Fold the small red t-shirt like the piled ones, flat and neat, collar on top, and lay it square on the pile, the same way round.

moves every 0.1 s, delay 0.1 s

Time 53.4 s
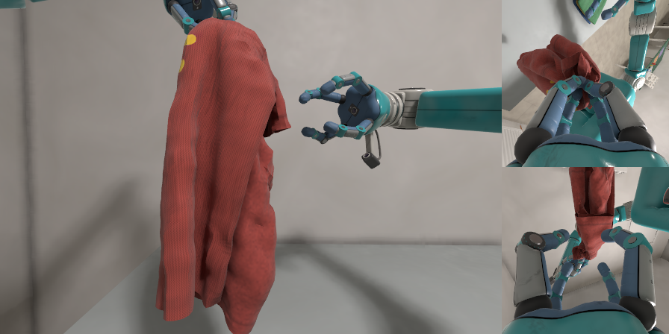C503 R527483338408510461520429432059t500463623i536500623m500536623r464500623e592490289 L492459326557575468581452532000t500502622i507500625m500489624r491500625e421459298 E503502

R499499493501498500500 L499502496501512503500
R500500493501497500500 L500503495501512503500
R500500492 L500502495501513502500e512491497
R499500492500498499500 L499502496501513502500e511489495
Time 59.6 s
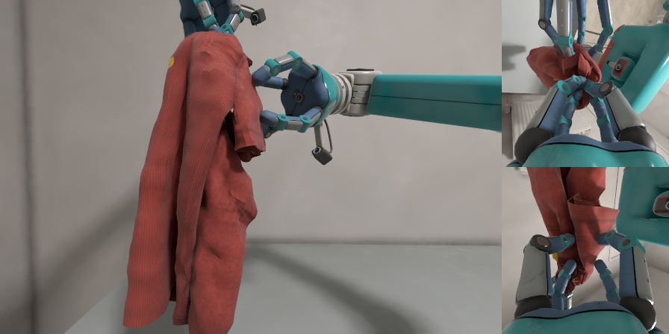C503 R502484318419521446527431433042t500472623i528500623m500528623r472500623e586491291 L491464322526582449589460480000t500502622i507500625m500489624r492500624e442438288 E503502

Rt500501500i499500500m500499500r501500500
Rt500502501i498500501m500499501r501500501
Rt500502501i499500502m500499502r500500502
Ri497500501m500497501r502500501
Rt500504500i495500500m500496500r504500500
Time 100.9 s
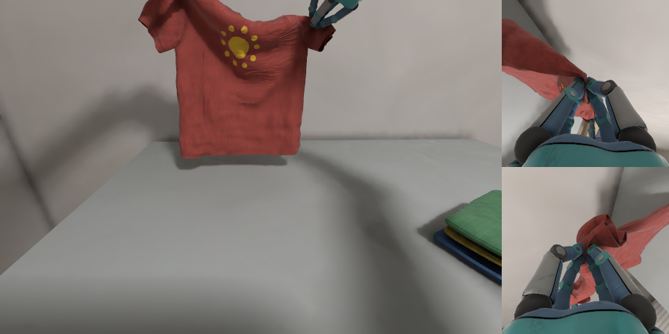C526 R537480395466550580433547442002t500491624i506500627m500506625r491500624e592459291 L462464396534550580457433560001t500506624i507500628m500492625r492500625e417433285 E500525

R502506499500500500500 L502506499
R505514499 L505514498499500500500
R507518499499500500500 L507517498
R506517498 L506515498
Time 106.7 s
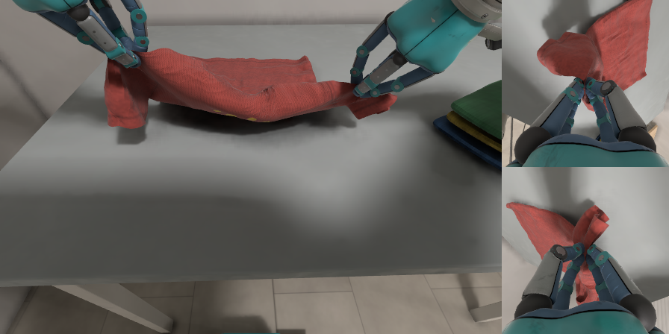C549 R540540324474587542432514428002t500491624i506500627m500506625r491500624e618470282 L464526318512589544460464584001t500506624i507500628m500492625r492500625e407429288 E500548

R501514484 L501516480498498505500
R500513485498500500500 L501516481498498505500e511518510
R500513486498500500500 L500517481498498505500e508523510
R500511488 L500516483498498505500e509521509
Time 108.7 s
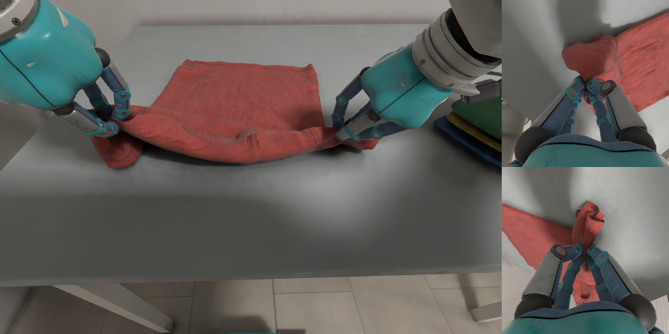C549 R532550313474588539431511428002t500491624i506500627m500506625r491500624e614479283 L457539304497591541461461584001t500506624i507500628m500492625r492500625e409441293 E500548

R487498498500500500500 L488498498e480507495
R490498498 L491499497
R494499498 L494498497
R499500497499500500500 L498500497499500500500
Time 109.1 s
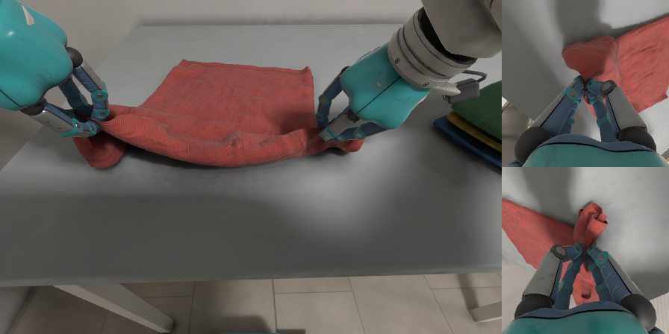C549 R527550312474589539431511428002t500491624i506500627m500506625r491500624e610481286 L453539303497591541461461584001t500506624i507500628m500492625r492500625e401442291 E500548

R501502497497500500500 L501504496498500500500
R503505497497500500500 L503508494497500500500
R505507496497500500500 L504510493497500500500
R505508495497500500500 L505511493497500500500
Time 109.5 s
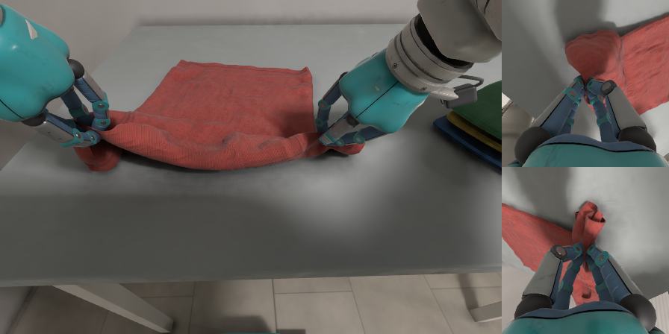C549 R528552311474590536432509428002t500491624i506500627m500506625r491500624e609481286 L453542301497593538461464585001t500506624i507500628m500492625r492500625e401444291 E500548

R505507495497500500500 L506511492497500500500
R507507494496500500500 L507510490496500500500
R509506492495500500500 L508510489495500500500e513506506
R511506491495500500500 L510510487495500500500e515508506
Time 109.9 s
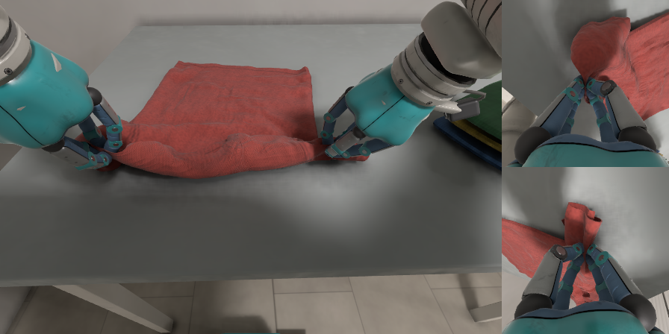C549 R530556309474592531432505427002t500491624i506500627m500506625r491500624e611483285 L456547298497594533461469587001t500506624i507500628m500492625r492500625e404449294 E500548

R512505490495500500500 L512510486495500500500
R511504489495500500500 L511509486495500500500
R509502489495500500500 L509507488496500500500
R508501490496500500500e505495497 L507507488496500499500
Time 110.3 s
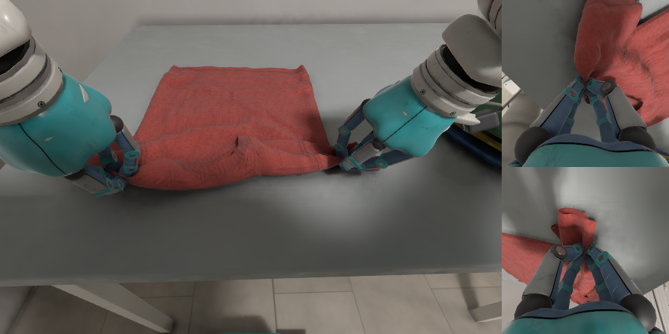C549 R535558305474594524432500427002t500491624i506500627m500506625r491500624e615482282 L460551292497597526461475589001t500506624i507500628m500492625r492500625e409452296 E500548

R507499492496500500500 L506506489496500498500
R505498492496500500500 L506506490496500498500
R505498492496500500500 L505506490497500498500
R505498492497500500500 L504504491497501498500
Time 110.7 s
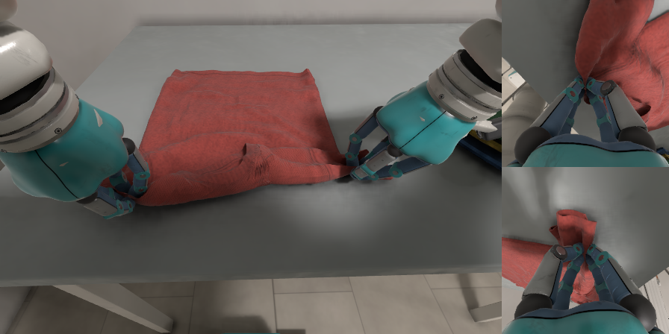C549 R538558301474595518432495427002t500491624i506500627m500506625r491500624e617480281 L463555288499598520460481590001t500506624i507500628m500492625r492500625e411457297 E500548

R504497493497500500500 L503504491496501498500
R503496493496500500500 L503503492496500497500
R502496494496501500500 L502502493497500497500
R501497496 L501501495
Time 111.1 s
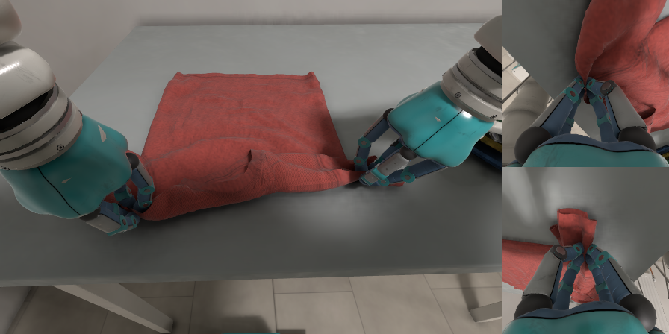C549 R539557298474596514432492427002t500491624i506500627m500506625r491500624e619479280 L464557284503599515460487591001t500506624i507500628m500492625r492500625e410460297 E500548

hold
L500499499
hold
hold
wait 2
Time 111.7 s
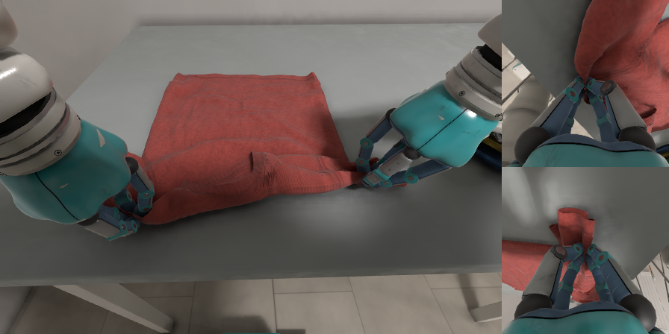C549 R540557298474596513431491428002t500491624i506500627m500506625r491500624e619478280 L464558283504599515461488591001t500506624i507500628m500492625r492500625e410460297 E500548

Rt500526480i460500464m500464467r536500468
Rt500511491i481500485m500483485r519500485
Rt500492498i507500495m500509497r494500497
Rt500485499i521500498m500518498r485500499
Rt500484500i520500497m500520499r484500500
Rt500489501i516500499m500515501
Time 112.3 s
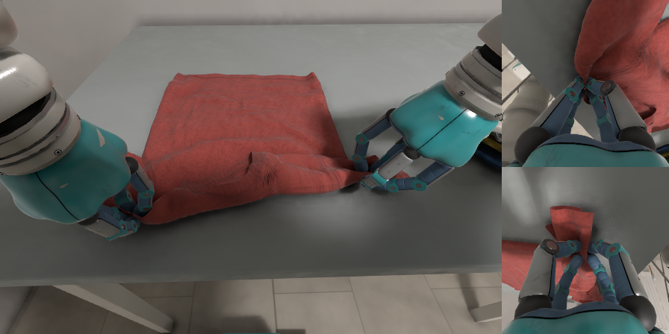C549 R540557298474596513431491428015t500484622i512500623m500513622r486500622e619478280 L464558283504599515461488591001t500506624i507500628m500492625r492500625e410460297 E500548

Rt500497501i506500500m500506501r495500501
Ri501500501m500501501
Rt500502500m500499500r501500500
hold
R500497499i499500500m500499500
R500493499
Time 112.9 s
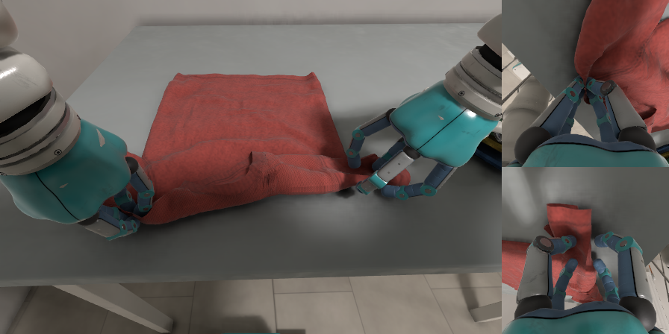C549 R540557298474596513431491428037t500475623i525500623m500525623r475500623e619478280 L464558283504599515461488591001t500506624i507500628m500492625r492500625e410460297 E500548

R501487499
R501482498
R501478498
R502477498e503484499
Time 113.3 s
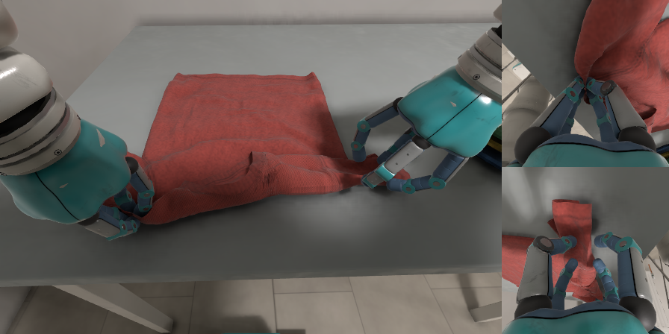C549 R540553297474596513431491428036t500475623i525500623m500525623r475500623e620476280 L464558283504599515461488591001t500506624i507500628m500492625r492500625e410460297 E500548

R500478498499500500500t500496500i504500500m500504500r496500500e503483500 Le503497501
R499480499497500501500e501485500
R496481499496499502500
R494481498496500502500
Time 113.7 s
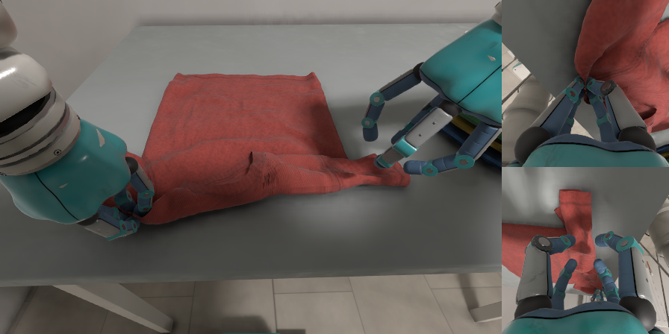C549 R540544297473596511432489428041t500473623i527500623m500527623r473500623e621469279 L465558283504599515461488591001t500506624i507500628m500492625r492500625e410460297 E500548

R492481498495500501500
R491481498495500501500
R489481497495500502500
R487481497495500502500
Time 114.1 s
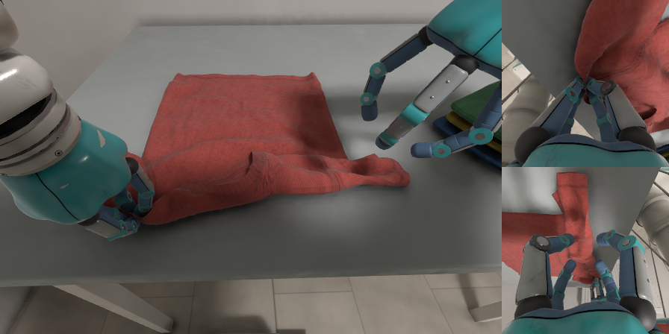C549 R537536296471596504432483429044t500471623i529500623m500529623r471500623e620465280 L465558283504599515461488591001t500506624i507500628m500492625r492500625e410460297 E500548

R489485497
R495492499499500501500
R499497499
hold
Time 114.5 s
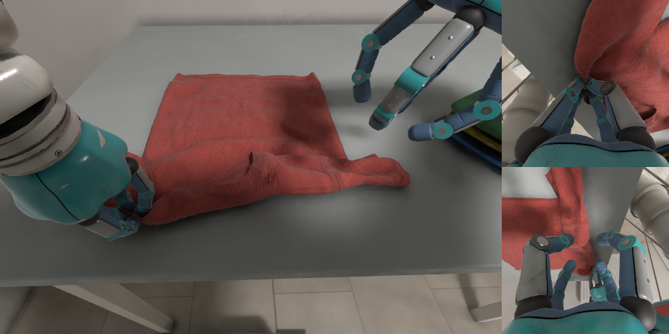C549 R533531295469595500433478429044t500471623i529500623m500529623r471500623e618463282 L465558283504599515461488591001t500506624i507500628m500492625r492500625e411460297 E500548

hold
hold
Rt500496501i506500501m500503501r494500502
Rt500484504i524500503m500516504r476500503
Rt500469503i548500497m500531503r452500497
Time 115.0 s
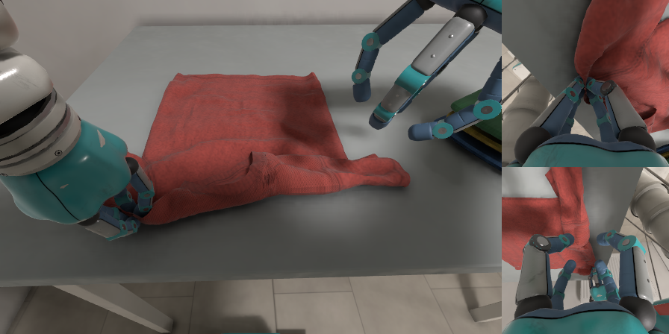C549 R533531295469595500433478430045t500471623i530500624m500529623r470500624e618463282 L464558283504599515461488591001t500506624i507500628m500492625r492500625e410460297 E500548

Rt500464499i555500488m500537499r445500487
Ri543500483m500529496r457500483
Rt500485496
Ri511500491r489500492
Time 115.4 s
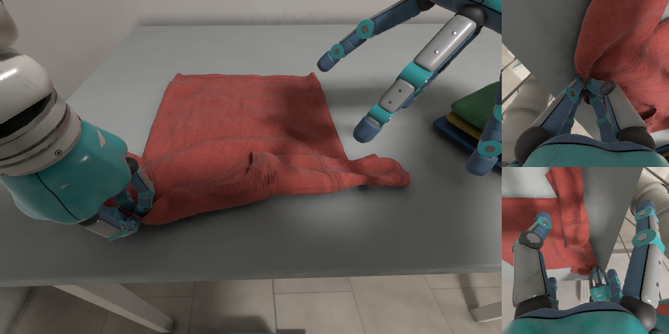C549 R533531295469595500433478430119t500434625i585500617m500566625r415500617e618463282 L464558283504599515461488591001t500506624i507500628m500492625r492500625e410460297 E500548

Rt500497499r495500496
Rt500501500m500499500
R498501501500496498500t500513500m500490500
R495503502501491496500m500488500
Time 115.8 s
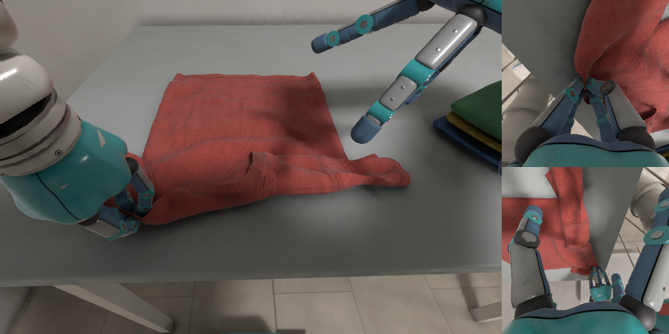C549 R533531295469595500433478430126t500428623i596500609m500572623r404500609e618463282 L464558283504599515461488591001t500506624i507500628m500492625r492500625e410460297 E500548

R493504503502487495500t500511499m500490499
R493505504503487496500t500507499m500490499e483500511
R494505503503487496500t500505500m500489500e484499510
R494505502502487495500t500504500m500488500
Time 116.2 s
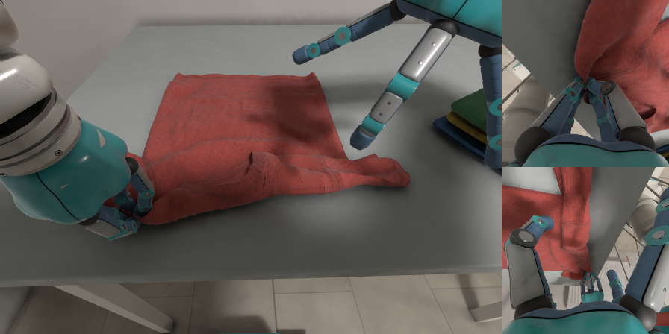C549 R530533296475597497444483419101t500443623i596500608m500558623r404500608e612463286 L465558283504599515461488591001t500506624i507500628m500492625r492500625e411460297 E500548

R494505502502487495500t500505500m500488500
R494505503502487495500t500507500m500488500
R495505503502487495500t500508500m500488500
R495505501502487495500t500508500m500488500
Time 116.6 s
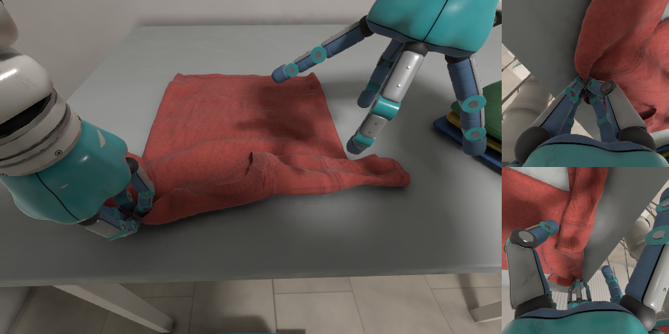C549 R528536298483598496460489409081t500449623i596500608m500544623r404500608e605463290 L464558283504599515461488591001t500506624i507500628m500492625r492500625e410460297 E500548

R496505501503487496500t500508500m500488500
R496505501503487496500t500510500m500488500
R497505501502487495500t500512500m500489500
R497505501502487495500t500512500m500494500
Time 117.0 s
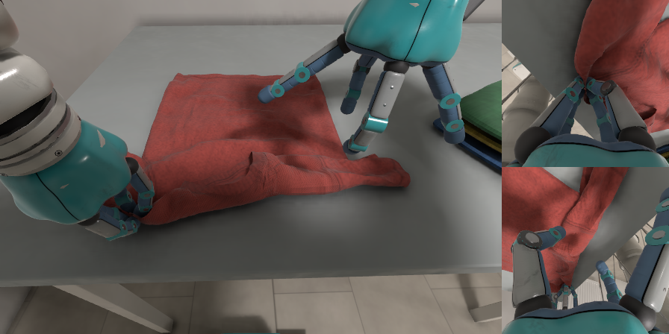C549 R526539299490599497478495403056t500460623i596500608m500530623r404500608e599464293 L464558283504599515461488591001t500506624i507500628m500492625r492500625e410460297 E500548

R498506500502487495500t500512500m500495500
R499506500502488495500t500505500m500497499
R500505499502491497500t500508497i498500502m500485494r502500501
R500506499t500504500i500500501m500499500r501500500
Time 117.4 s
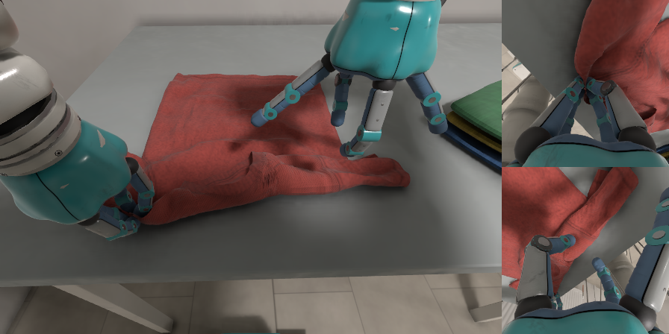C549 R525542299499600498496498400035t500474623i596500608m500522623r404500608e594465295 L465558283504599515461488591001t500506624i507500628m500492625r492500625e410460297 E500548

R500507499t500506498i499500501m500492497r501500500
R500507499t500497501i499500500m500506502r498500499
R500507499t500499501i501500499m500505502r499500500
R500508499t500500501r499500500
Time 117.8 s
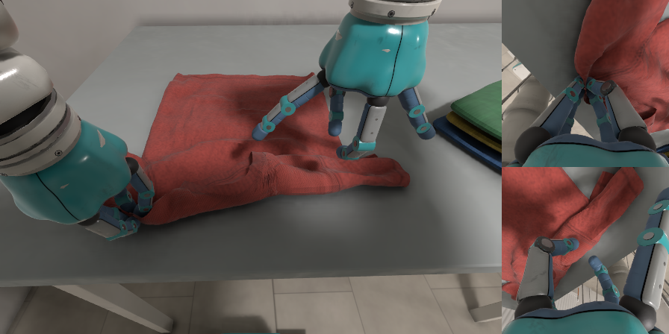C549 R525545299500600499500499400024t500478622i594500611m500516621r405500609e593467296 L465558283504599515461488591001t500506624i507500628m500492625r492500625e410460297 E500548

R500507499t500502501i503500497e496502501
R500506499i503500497
R500503499
R500502499
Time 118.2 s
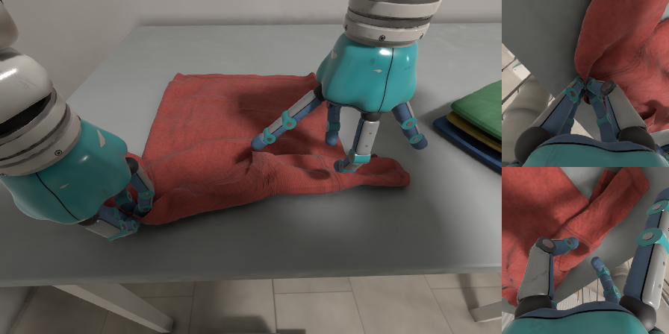C549 R525548299500600499500499400029t500478623i594500610m500521623r404500609e592468296 L465558283504599515461488591001t500506624i507500628m500492625r492500625e410460297 E500548

Rr499500499
hold
R500499499
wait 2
R500507500
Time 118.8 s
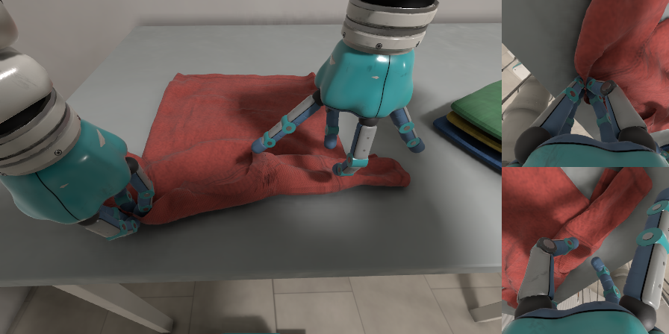C549 R525549299499600499500499400029t500479623i594500610m500521623r405500610e592469296 L464558283504599515461488591001t500506624i507500628m500492625r492500625e410460297 E500548

R500516501
R500518501501500499500
R500514500
R500509501
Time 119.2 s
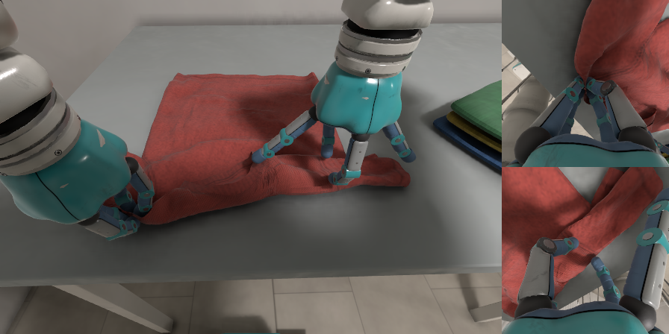C549 R525555300500600499500499400029t500479623i594500610m500521623r405500610e590472296 L464558283504599515461488591001t500506624i507500628m500492625r492500625e410460297 E500548

R500505500
hold
hold
Rt500505500i502500498m500496500
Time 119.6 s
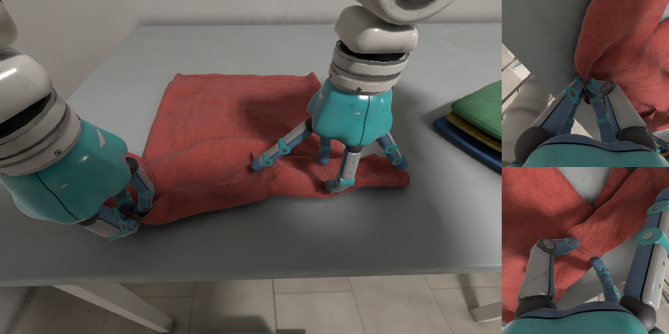C549 R525558300500600500500500400029t500479623i594500610m500521623r405500610e590474296 L465558283504599515461488591001t500506624i507500628m500492625r492500625e410460297 E500548

Rm500495500
Rt500506500m500495500
Rt500501499m500498499
Rt500511495i501500499m500484492r501500500
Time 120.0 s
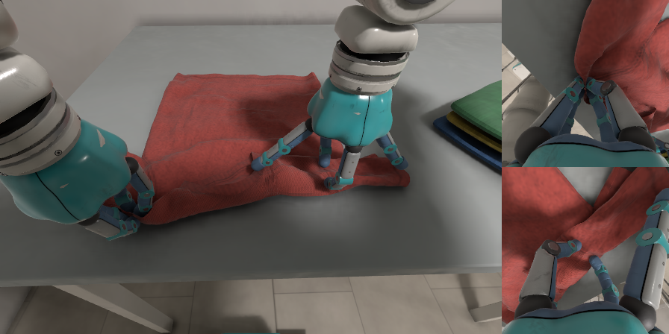C549 R525558300500600500500500400019t500484623i594500611m500517623r405500610e590474296 L465558283504599515461488591001t500506624i507500628m500492625r492500625e410460297 E500548

Rt500520488i498500501m500472482r503500502
Rt500523485i496500503m500469476r505500504
Rt500517488i495500504m500477482r505500504
Rt500494505i507500494m500509508r494500494
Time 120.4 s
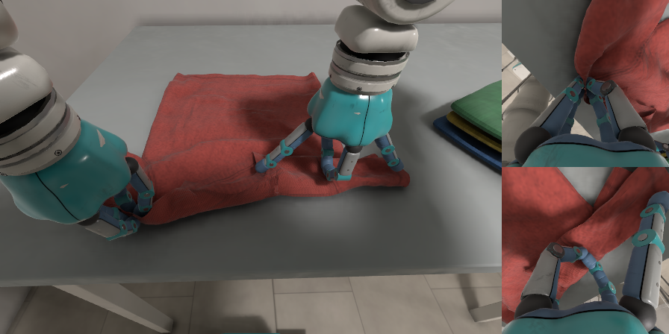C549 R525558300500600500500500400000t500495618i589500615m500502615r411500615e590474296 L465558283504599515461488591001t500506624i507500628m500492625r492500625e410460297 E500548

Rt500496505m500508508
Rt500500503m500505506
Rt500506501m500500502
Rt500507500m500496500
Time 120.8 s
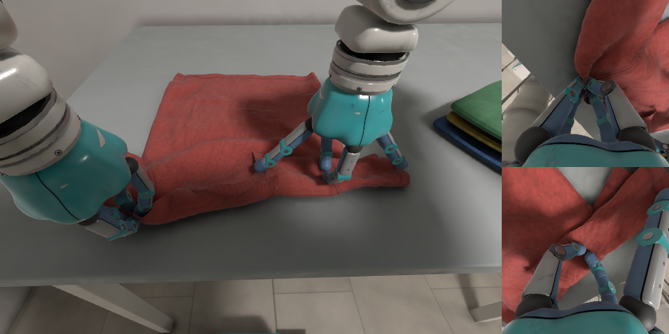C549 R525558300500600500500500400002t500492623i594500610m500508623r408500612e590474296 L465558283504599515461488591001t500506624i507500628m500492625r492500625e410460297 E500548

R500499499t500506500m500495500
Rt500505500m500494502
Rt500505499m500492501
Rt500506497i501500499m500487497
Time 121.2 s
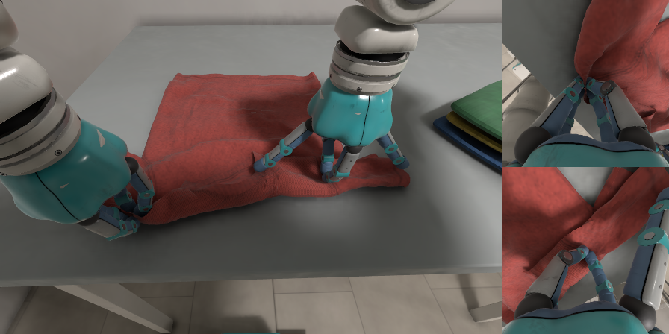C549 R525558300500600500500500400000t500497625i595500610m500507627r408500612e590474296 L465558283504599515461488591001t500506624i507500628m500492625r492500625e410460297 E500548

Rt500518488i499500500m500472482r498500498
Rt500528478i497500503m500459465r501500500
Rt500531474i495500504m500456456r503500502
Rt500529475i495500504m500456457r503500503
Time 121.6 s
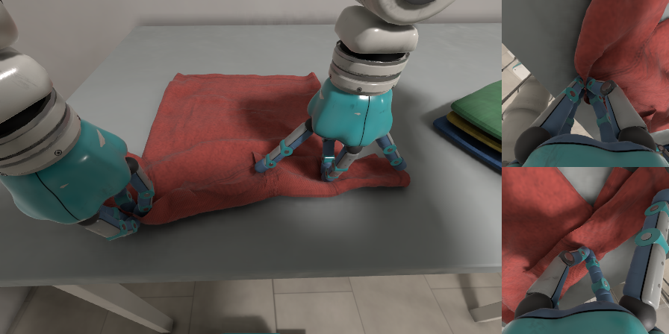C549 R525558300500600500500500400000t500499623i592500612m500505627r410500614e590474296 L465558283504599515461488591001t500506624i507500628m500492625r492500625e410460297 E500548

Ri495500504r502500502
Ri495500503r501500501
Ri497500502r502500501
Ri498500501
Ri496500502
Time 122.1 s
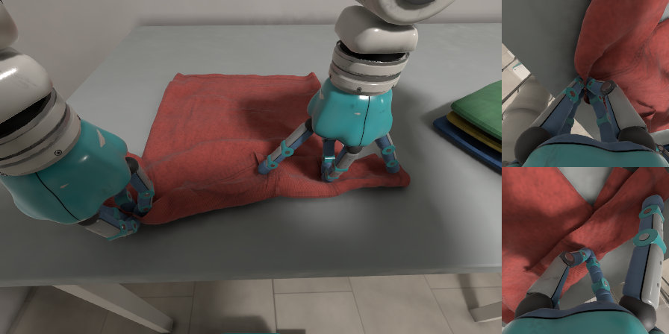C549 R525558300500600500500500400000t500500623i585500617m500505627r414500617e590474296 L465558283504599515461488591001t500506624i507500628m500492625r492500625e410460297 E500548

R501496498r503500502
R501491497i496500502r505500503
R502487496i496500502r504500502
R502487495i496500502
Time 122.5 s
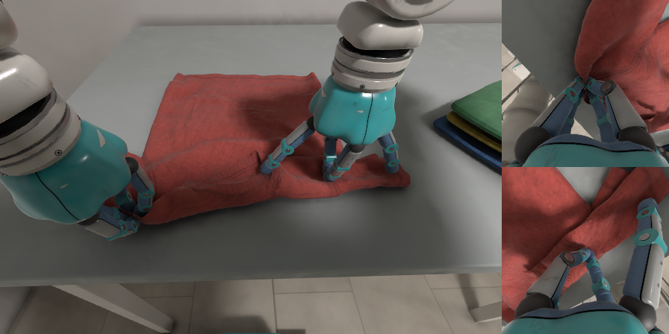C549 R525557300500600500500500400000t500500623i581500619m500505627r417500619e590473296 L464558283504599515461488591001t500506624i507500628m500492625r492500625e410460297 E500548

R502487495i496500502r502500501
R502487496i497500501r503500501
R502487496i497500501
R502487496t500497500i501500500m500497497
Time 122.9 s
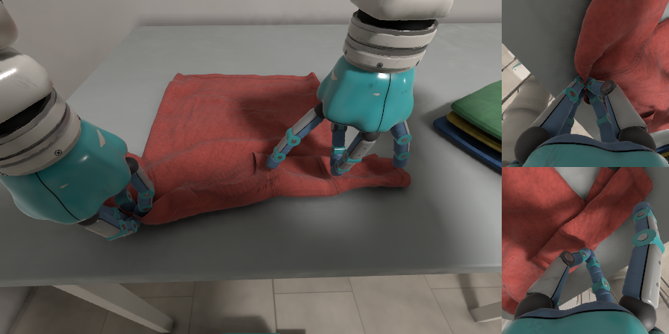C549 R526551298500600500500500400000t500500623i577500621m500505627r421500620e592470296 L464558283504599515461488591001t500506624i507500628m500492625r492500625e410460297 E500548

R502490497t500496500i510500495m500499496r492500496
Rt500496500i514500492r487500493
R500498499t500503497m500491493r489500493
Rt500502498i504500497m500493496r496500497
